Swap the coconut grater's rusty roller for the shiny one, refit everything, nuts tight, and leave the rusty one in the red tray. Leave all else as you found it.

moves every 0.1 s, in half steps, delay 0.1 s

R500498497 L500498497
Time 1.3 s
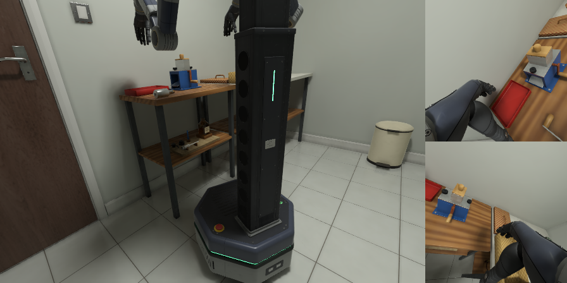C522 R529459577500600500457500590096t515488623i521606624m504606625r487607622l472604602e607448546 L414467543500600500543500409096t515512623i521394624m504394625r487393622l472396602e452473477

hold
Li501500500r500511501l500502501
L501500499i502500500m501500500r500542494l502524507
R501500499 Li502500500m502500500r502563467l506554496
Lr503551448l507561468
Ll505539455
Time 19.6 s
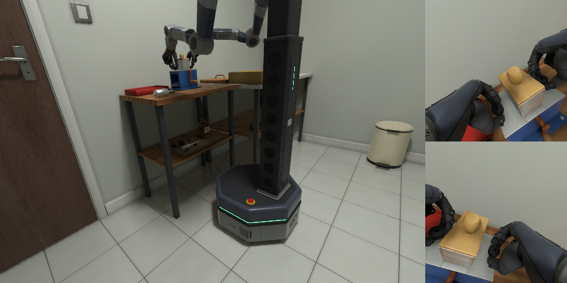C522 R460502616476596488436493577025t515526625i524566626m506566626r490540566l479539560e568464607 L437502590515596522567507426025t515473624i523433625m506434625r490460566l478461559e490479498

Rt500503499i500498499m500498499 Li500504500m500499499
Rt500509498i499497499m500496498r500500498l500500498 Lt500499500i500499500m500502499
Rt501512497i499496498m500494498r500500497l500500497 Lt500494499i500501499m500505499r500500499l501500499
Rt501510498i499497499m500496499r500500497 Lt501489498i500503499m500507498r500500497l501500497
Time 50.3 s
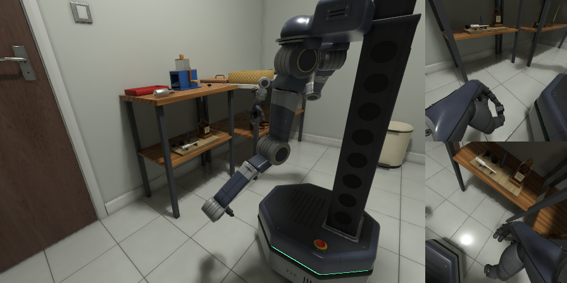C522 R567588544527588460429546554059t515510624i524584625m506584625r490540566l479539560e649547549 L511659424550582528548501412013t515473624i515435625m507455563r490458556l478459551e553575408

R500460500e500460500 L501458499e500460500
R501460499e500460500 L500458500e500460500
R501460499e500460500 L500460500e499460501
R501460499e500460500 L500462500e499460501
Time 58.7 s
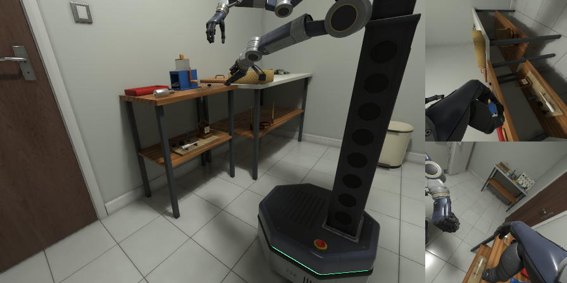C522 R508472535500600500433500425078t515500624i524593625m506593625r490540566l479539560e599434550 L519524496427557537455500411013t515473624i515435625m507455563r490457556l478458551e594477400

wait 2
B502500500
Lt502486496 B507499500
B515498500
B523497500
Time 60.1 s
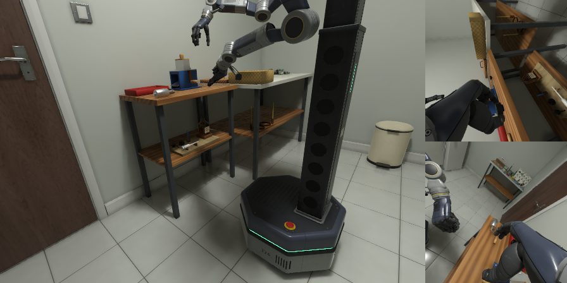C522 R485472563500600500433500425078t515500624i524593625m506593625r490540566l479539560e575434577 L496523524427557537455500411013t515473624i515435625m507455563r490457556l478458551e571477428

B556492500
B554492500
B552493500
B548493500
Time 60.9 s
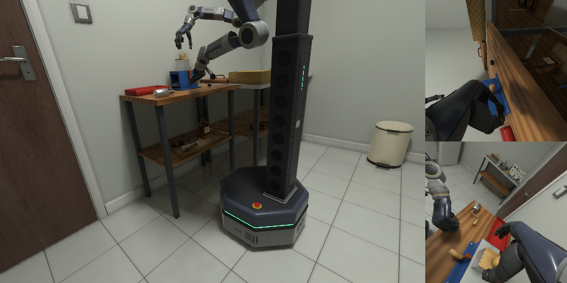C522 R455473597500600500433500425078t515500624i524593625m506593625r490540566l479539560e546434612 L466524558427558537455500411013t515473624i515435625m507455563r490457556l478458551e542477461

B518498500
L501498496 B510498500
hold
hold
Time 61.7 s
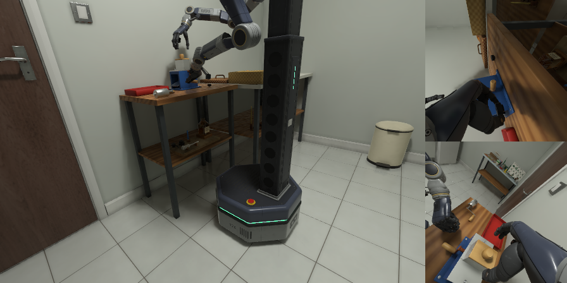C522 R451472603500600500433500425078t515500624i524593625m506593625r490540566l479539560e541434618 L461523564427557537455500411013t515473624i515435625m507455563r490457556l478458551e536477468

hold
hold
hold
hold
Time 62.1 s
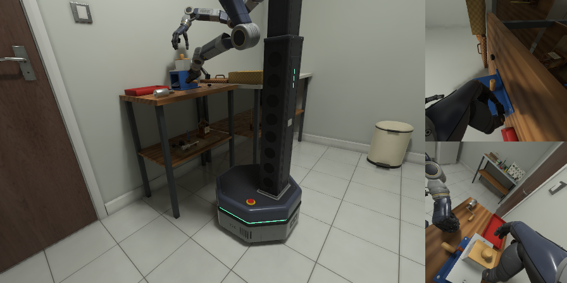C522 R450472603500600500433500425078t515500624i524593625m506593625r490540566l479539560e540434618 L461524564427557537455500411013t515473624i515435625m507455563r490457556l478458551e536477468

L499520499
L496542499
L497542497
L498532496500498500500
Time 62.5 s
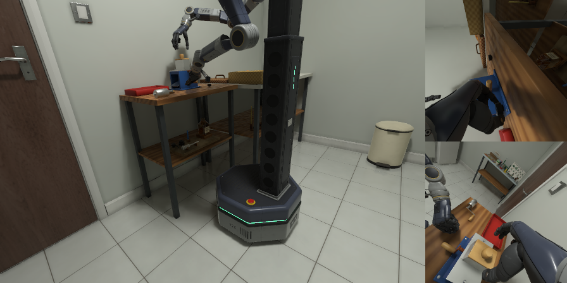C522 R450472603500600500433500425078t515500624i524593625m506593625r490540566l479539560e540434618 L461528564427557537455500411013t515473624i515435625m507455563r490457556l478458551e534478467

L501526499
L501520499t502489497i501510497
L501510499499502501500t500496499i500503499
Lt500501500i500499500
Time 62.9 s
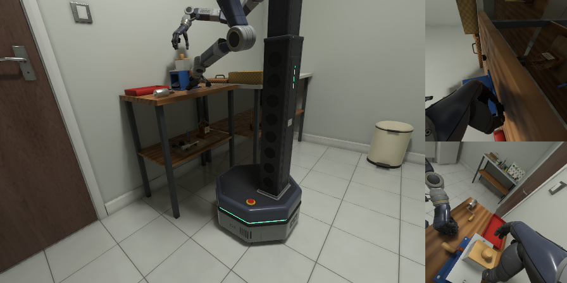C522 R450472603500600500433500425078t515500624i524593625m506593625r490540566l479539560e540434618 L460534564427557536456500410013t516473624i515435625m507455563r490457556l478458551e531479467

Lt499502500i500498500
L501498499501500499500t500503500i501497500
Lt500504500i500496500
L501494499499500501500t500506500i500493500m500501505r500502504l500501504
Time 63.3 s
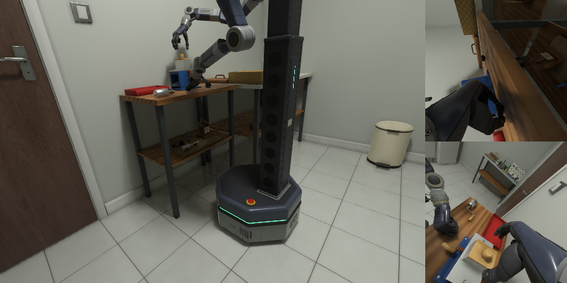C522 R450472603500600500433500425078t515500624i524593625m506593625r490540566l479539560e540434618 L460535564427558537455500411017t515476624i515432625m507455563r490457556l478458551e531479467

L500466497499500501500m500501506r500501504l500501503
L494438495500500497500m500500506r500502507l501502506
L484434491495502485500m500500506l500501503
L475446485487506472500m500500505r500500504l500500503
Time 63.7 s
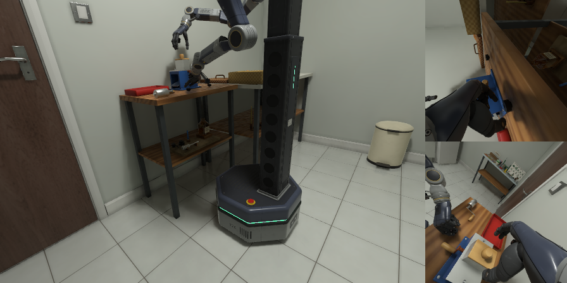C522 R450472603500600500433500425078t515500624i524593625m506593625r490540566l479539560e540434618 L460528564427558537455500411025t515481624i515425625m507456568r490459560l478460555e534478467

L467452480482508467500m499500504r500500502l500500502
L465456479482508467500r500500502
L468462482483506471500m500500501r500500502
L477470484486504477500l501500501
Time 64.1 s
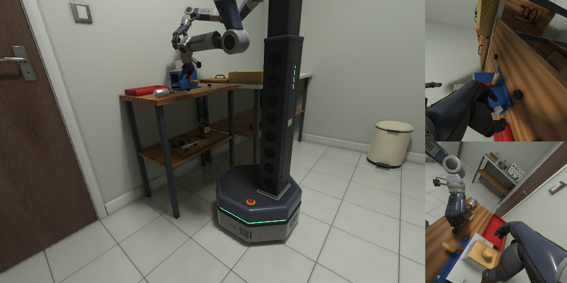C522 R450472603500600500433500425078t515500624i524593625m506593625r490540566l479539560e540434618 L454517560444576532450500413026t515481624i515425625m506456573r490460564l478461558e524482473

L490482491492502488500r500500501
hold
Ll500500501
hold
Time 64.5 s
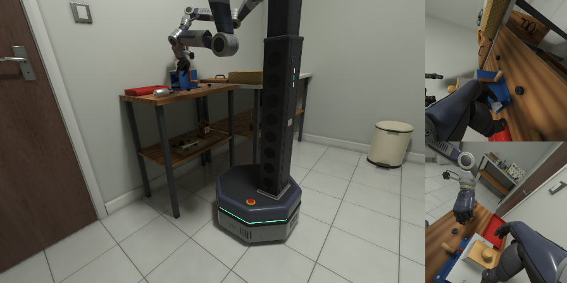C522 R450472603500600500433500425078t515500624i524593625m506593625r490540566l479539560e540434618 L451513558453584528449500414026t515482624i515425625m506456574r490459566l479461559e516483475

hold
hold
Lt500501500i500498500m500500501
Lt500507502i501490502m499499512
Lt500518501i504480501m498487534
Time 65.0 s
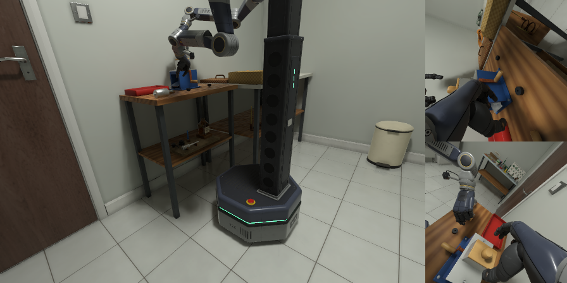C522 R450472603500600500433500425078t515500624i524593625m506593625r490540566l479539560e540434618 L451514558453584528448500414027t515482624i515424625m506456575r490460566l478461560e516483475

Lt500525499i506478500m499456547
Lt500523497i506482498m501442537
Li505488498m502459517
Lm501475502
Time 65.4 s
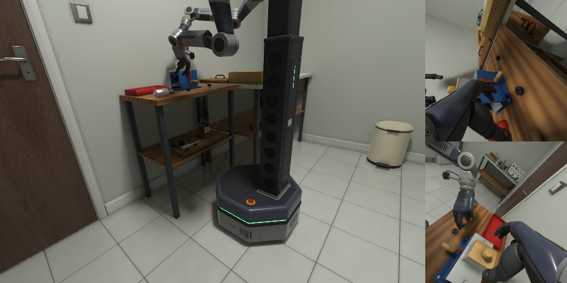C522 R450472603500600500433500425078t515500624i524593625m506593625r490540566l479539560e540434618 L451514558453584528448500414089t515508624i521399625m505409625r490460566l478461560e516483475

hold
Lm500493499
hold
hold
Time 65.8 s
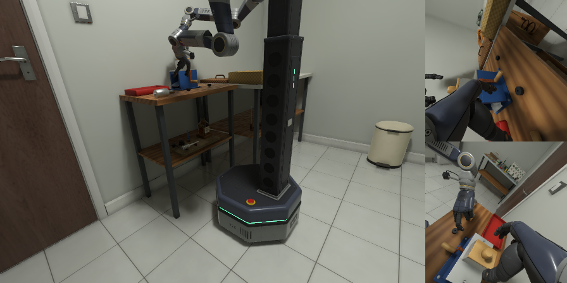C522 R450472603500600500433500425078t515500624i524593625m506593625r490540566l479539560e540434618 L451514558453584528448500414096t515512623i523396625m506394625r490460566l478461560e516483475

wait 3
R494520497 L483476498494504492500t500487501i500508500m500508500
R487540496t500501500i500499500 L463452499488508481500t500482501i500512500m500512500
R487552496t500508501i499496501m500497500r500500499l500500499 L448442504483510474500t500484501i500512500m500512500
R494554497t500503500i500497500r500501500l500501500 L442440507482510472500t500486500i500512500m500512500e351476532
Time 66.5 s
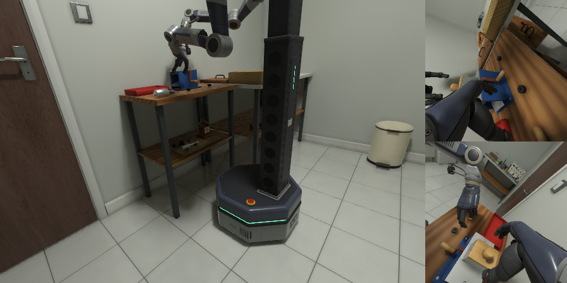C522 R449477603500600500433500425078t515500624i524593625m506593625r490540566l479539560e539435616 L447509558460588526446500416084t515501624i523404625m506401625r490460566l478461560e506484478

R500554497t500508500i500496500m500496500r500500499l500500499 L440442512480510471500t500487500i500513500m500512500e352458538
R504552498t500500499i500499500r500500501l500500501 L439450520479510473500t500489500i500512500m500512500
R504544498t500505500i500498500m500496500r500500499l501500500 L438456532479510473500t500496500i500506500m500512500
R504534498t500502500i500496500m500496500r499500500l500500501 L438464538479510475500t500498500i500505500m500505500
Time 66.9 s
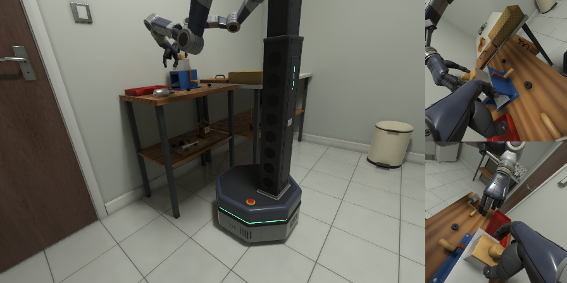C522 R448489603500600500433500425066t515507624i524588625m506589625r490540566l479539559e539440614 L435497561482597514439500421052t515485624i523419625m506416625r490460566l478461560e475475486

R503518500t500505500m500495500 L446472535482508478500t500498500i500504500m500505500
R503506500t500504500i500495500m500495500 L459478527486506482500i500502500m500501500
Rt500504500i500495500m500495500 L478488515494504492500t501488499i500506500m500506499r500500498l500500498
R504500498t500499500i500495500m500495500r501500500 Lt500497500i500502500m500502500r500501500l501500500
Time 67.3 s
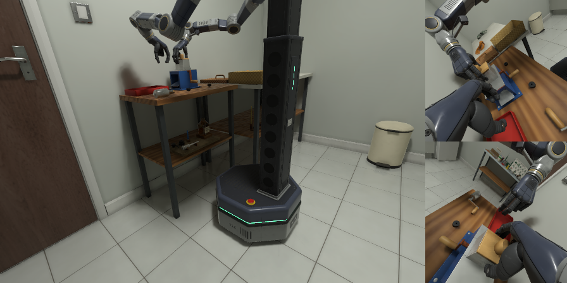C522 R448494603500600500433500425059t515510624i524584625m506584625r489540566l478539560e539442612 L423491568500600501434500425043t515482624i523424625m506423625r490460566l478461560e456458499

Ri500495500m500495500 Lt501488498i500507499m500507499r500500498l501500498
R503502497i500495500m500495500 L503498497t499506501i500498500m500499501r500500501l500500501
Rt500505500i500498500m500498500
R503502500t501517498i499494499m500494498r500501498l501500498 Lt499508501
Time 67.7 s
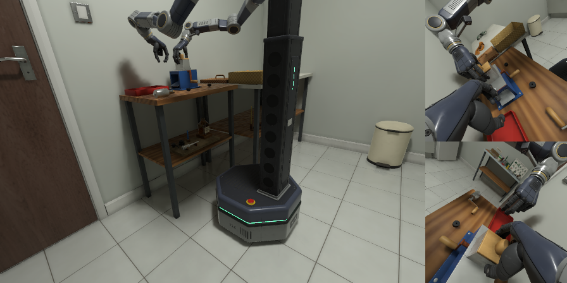C522 R448495603500600500433500425055t515509624i524579626m506579625r490540566l478539560e539442612 L423491569500600501433501425030t516474623i523429625m506428625r490460565l479461558e455457500

Rt502528496i499489498m500489497r500500497l501500497 Li500498500
Rt502530494i499487497m500487496
Rt502530494i499484497m500485496r500500497l501500497
Rt502530494r500500497
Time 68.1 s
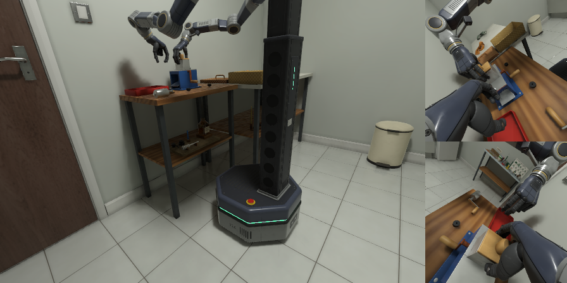C522 R448495603500600500433500425051t515513624i524578625m506578625r491540563l479539557e539442612 L423491569500600501433500425041t515481624i523425625m506425626r490460566l478461560e455457500

Rl500500498
Rm499485496r499500497l500500498
hold
Rr500501497l500501498 L504498498
hold
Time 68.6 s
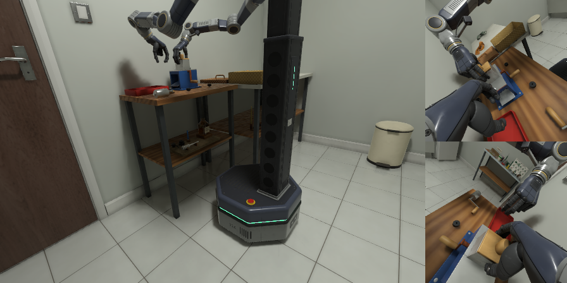C522 R448495603500600500433500425050t515512624i524577625m506578625r490540559l479539554e539442612 L422491569500600501433500425041t515481624i523425625m506425626r490460566l478461560e455457500

hold
Rr499501498l500501498
hold
R504486498
R504462498r500502499l500501499
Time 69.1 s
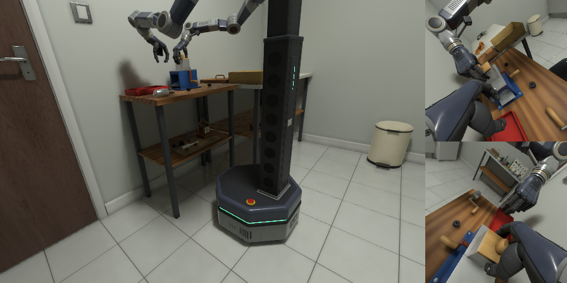C522 R448495603500600500433500425050t515512624i524577625m506578625r490541556l478541551e539442612 L423491569500600501433500425041t515481624i523425625m506425626r490460566l478461560e455457500

R510446509e501476517
R525444526500498500500e515476522
R544460546e528486526 L515498511
R559480563e539498525 L535498535
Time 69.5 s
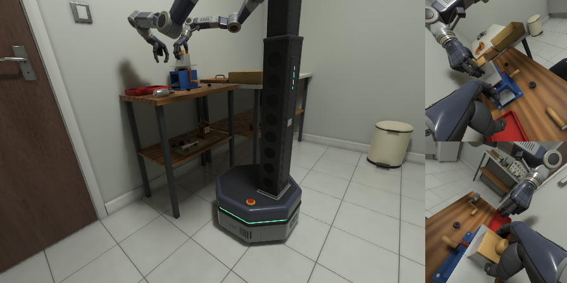C522 R450486606500600500434500425050t515512624i524577625m506578625r490543556l478542551e541439616 L422491569500600501433501425041t515481624i523425625m506425626r490460566l478461560e455457500

R568494574e546502523 L555498559
R570498575e545500519 L567498572
R568498574e540496518 L571506573
R567496572e535496515 L568520571
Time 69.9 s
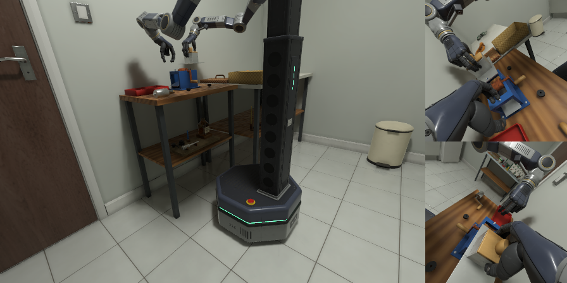C522 R464484621500600500434500425050t515512624i524577625m506578625r490543556l478542550e552440621 L433491580500600500433500425041t515482624i523425625m506425626r490460566l478461560e458458505

R562496565e530494514 L558532561
R552496553e525490512 L544534546
R535496535 L529526527
R515494514 L513510509
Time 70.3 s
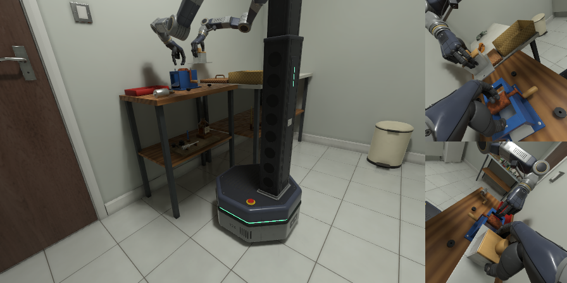C522 R477485636500600500434500425050t515512624i524577625m506577625r490543556l478542550e560439624 L445497594500600500433500425041t515482624i523425625m506425626r490460566l478461560e463458512

hold
hold
hold
hold
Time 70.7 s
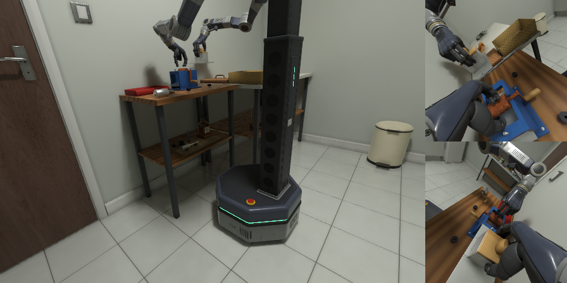C522 R479485638500600500434500425050t515512624i524577625m506577625r490543556l478542550e561439625 L447498596500600500433500425041t515482624i523425625m506425626r490460566l478461560e464459513

hold
L501498496
hold
hold
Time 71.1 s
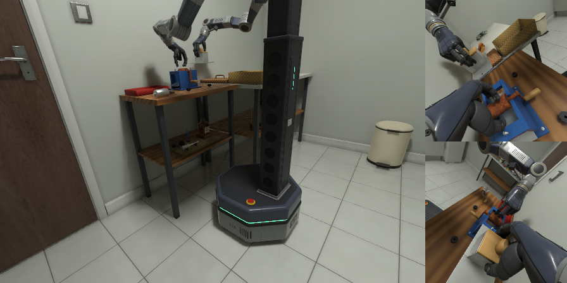C522 R479485638500600500434500425050t515512624i524577625m506577625r490543556l478542550e561439625 L447498596500600500433500425041t515482624i523425625m506425626r490460566l478461560e464459513

hold
L501512496
L503526497500498500500
L507522501
L509512505
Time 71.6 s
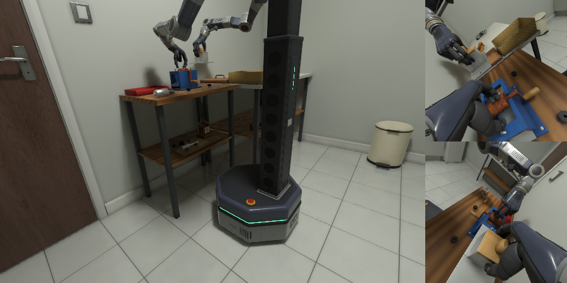C522 R479485638500600500434500425050t515512624i524577625m506577625r490543556l478542550e561439625 L447501596500600500434501425041t515482624i523425625m506426625r490460566l478461560e465459513

L509514505m500497501
L507516504
L506520503m500495502
L507524501
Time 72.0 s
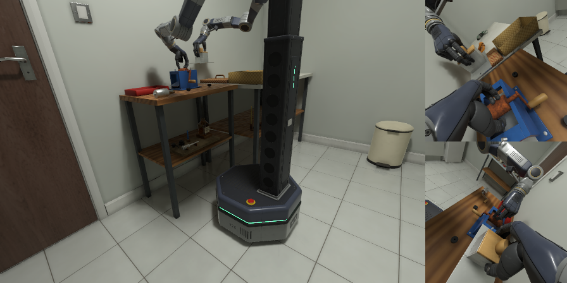C522 R479485638500600500434500425050t515512624i524577625m506577625r490543556l478542550e561439625 L449502598500600501434501425039t515481624i523425625m506429623r490460566l478461560e465459514

L506528500m500494503
L504522501m500499502
L503520497
L501518493t500495500i501500500m500500499
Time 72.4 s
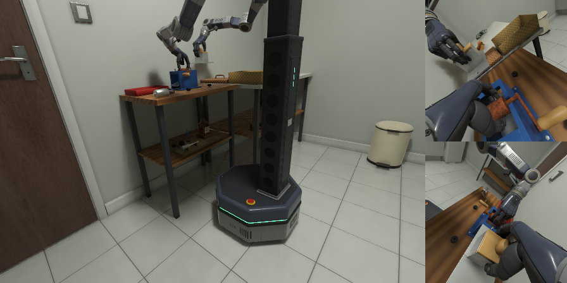C522 R479485638500600500434500425050t515512624i524577625m506577625r490543556l478542550e561439625 L450506600501600501434501425045t515482624i524422625m506421626r490460566l478461560e466459515

L501512493i500501500m500501498
L500508494i500501500m500502499
L500506494t500496500i500501500m500501500
L500504494t500496500
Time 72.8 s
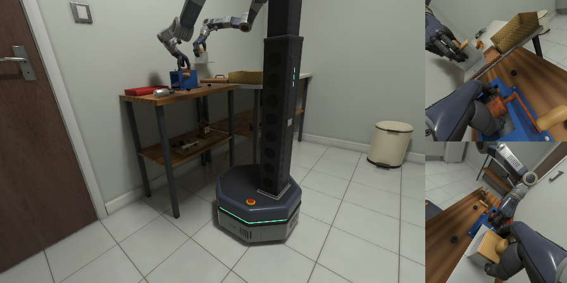C522 R479485638500600500434500425050t515512624i524577625m506577625r490543556l478542550e561439625 L450509600500600500434501425041t515477624i524421625m506420625r490460566l478461560e467460515

Lt500501500i500501500
L500502494t501491497i499507499m500507498r500500499l501500499
Lt502479494i499512499m500512497r500500497l501500497
Lt503471490i498517497m500517495
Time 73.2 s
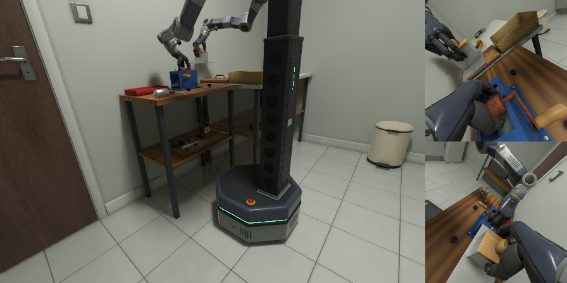C522 R479485638500600500434500425050t515512624i524577625m506577625r490543556l478542550e561439625 L450510600500600500434500425039t515475624i524421625m506420626r490460566l478461559e467460515

Lt503473491r500500497
Lt503473490i498517497r500500497l501500498
Ll501500498
L501496499r500500497l500500498
L503494500r500500497l500500498
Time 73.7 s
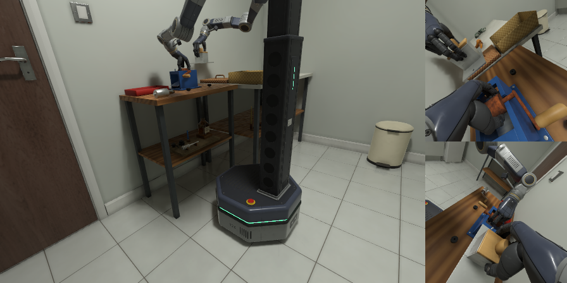C522 R479485638500600500434500425050t515512624i524577625m506577625r490543556l478542550e561439625 L450510600500600500434500425036t515473624i524422625m507422625r490460561l479461555e467460515

L503488500
L504478498m499516496r500499497l500499498
L503454497
L500434494
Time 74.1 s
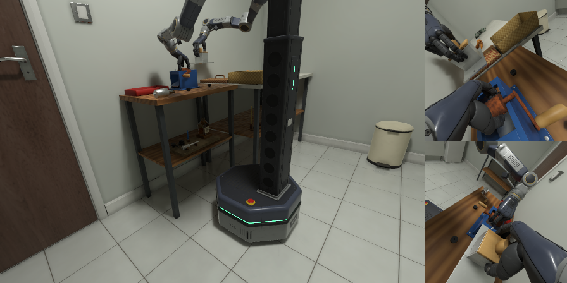C522 R478485638500600500434500425050t515512624i524577625m506577625r490543556l478542550e561439625 L450508600500600500434500425036t515473624i524422625m507422625r490460558l479460553e467460515

L487426491500492500500i499516497r499499499l500499499
L472436480500484500500
L456460471501474499500
L446484464501466499500t502472490r500498499l500499499
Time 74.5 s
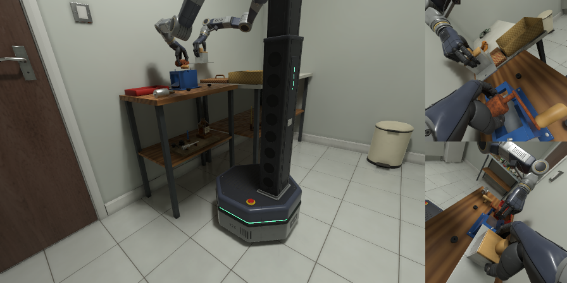C522 R479485638500600500434500425050t515512624i524577625m506577625r490543556l478542550e561439625 L447495598500600500439500421036t515473624i524422625m506422625r490459557l478459552e465459514

L440494462500464500500
L439496460499464501500
L439494460500464500500e489506471
L440496462500462500500
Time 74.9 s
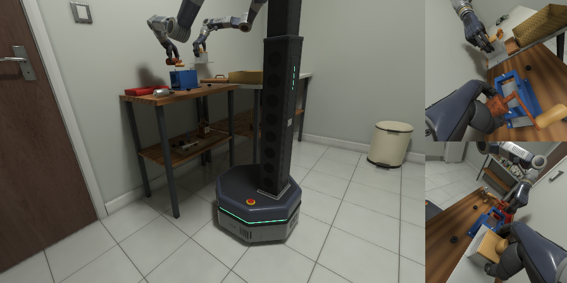C522 R478485638500600500434500425050t515512624i524577625m506577625r490543556l478542550e561439625 L434493591500600500462500408036t515474624i524423625m506422625r490457556l478458551e464462507

L440498462500462500500
L440500462500464500500
L443506461499464501500
L446510464499462501500
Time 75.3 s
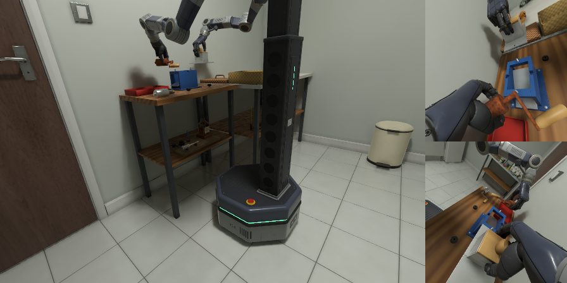C522 R479485638500600500434500425050t515512624i524577625m506577625r490543556l478542550e561439625 L420494583501600500489501401036t515474624i524423625m506422625r490457556l478458551e463464501

L451516468496464499500
L452522472494464497500
L457526476491464498500
L459530476491464498500
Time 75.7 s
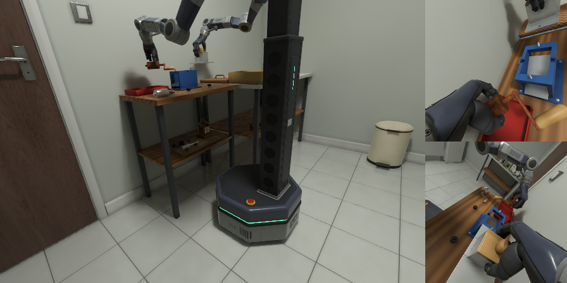C522 R478485638500600500434500425050t515512624i524577625m506577625r490543556l478542550e561439625 L408498576503600498518498402036t515473624i524423625m506422625r490457556l478458551e463465498

L461534478491464498500
L461536478491464498500
L462536479491464498500
L462538479491464498500
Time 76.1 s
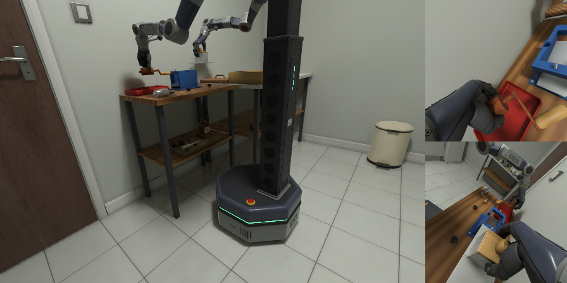C522 R478485638500600500434500425050t515512624i524577625m506577625r490543556l478542550e561439625 L399507571507599492544490411036t515473624i524423625m506422625r490457556l478458551e462464499

L461538478491466498500
L461536478491466498500
L467532480494468497500
L475526483496474499500
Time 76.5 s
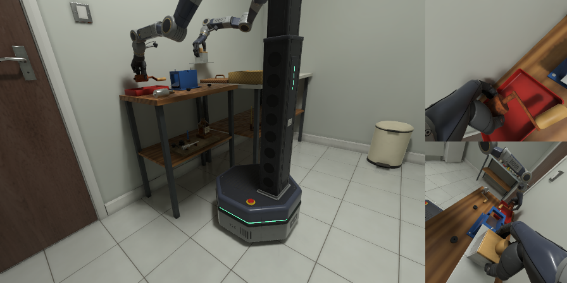C522 R478485638500600500434500425050t515512624i524577625m506577625r490543556l478542550e561439625 L390516566513598488565482426036t515473624i524423625m506422625r490457556l478458551e459460502

L487512488497486500500
hold
hold
hold
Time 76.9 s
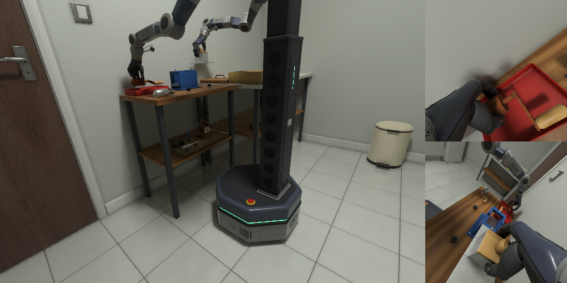C522 R478485638500600500434500425050t515512624i524577625m506577625r490543556l478542550e561439625 L386520564516598488574480435036t515473624i524423625m506422625r490457556l478458551e458458503

hold
hold
L503518500500500503500
L503538503502500504500
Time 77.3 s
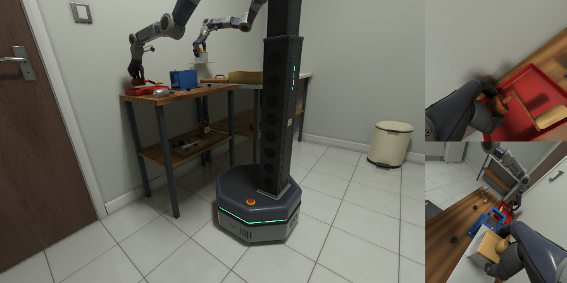C522 R478485638500600500434500425050t515512624i524577625m506577625r490543556l478542550e561439625 L386521564515598488574481435036t515473624i524423625m506422625r490457556l478458551e458458503

L506542503503500503500
L504534501504500504500
L506526500
L506522497t502479493i499512498m500512497
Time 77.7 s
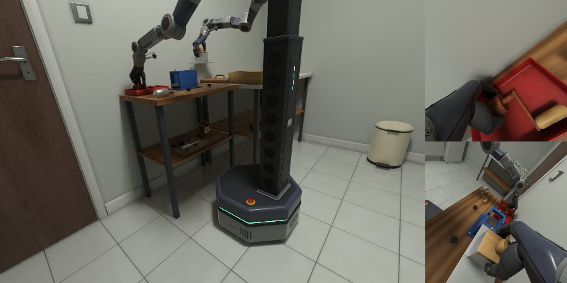C522 R478485638500600500434500425050t515512624i524577625m506577625r490543556l478542550e561439625 L387530565513599489574484435036t515473624i524423625m506422625r490457556l478458551e458458505

L503510497t500493498i500504499m500504499
Rt502531493i499486498m499486497 L503502497t500501500i500499500m500499500
Lt500502500i500498500m500498500
Lt500503500i500497500m500497500
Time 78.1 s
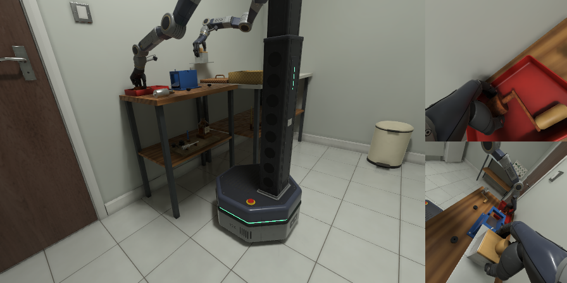C522 R479485638500600500434500425050t515513624i524578625m506578625r490543556l478542550e561439625 L387533566512599490574484435039t515475624i524421625m506421625r490457556l478458551e458457506

Lt500504500i500496500m500496500
Ri498484497 Lt500511500i500495500m500496500r500502504l501502503
Lt500509500i500499500m500499500r500501503l501503504
Li500502500r500502507l500501504
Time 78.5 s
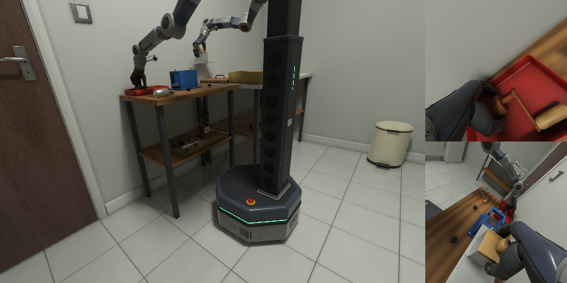C522 R478485638500600500434500425050t515513624i523578625m506578626r490543556l478542550e561439625 L387533566512599490574484435050t515482624i524417625m507417625r490458558l478459552e458458506

Lm500502500r500500504l500501502
Lm500502500r500500504l500500502
L506496497r500500502
Lt500501501r500500502l500500502
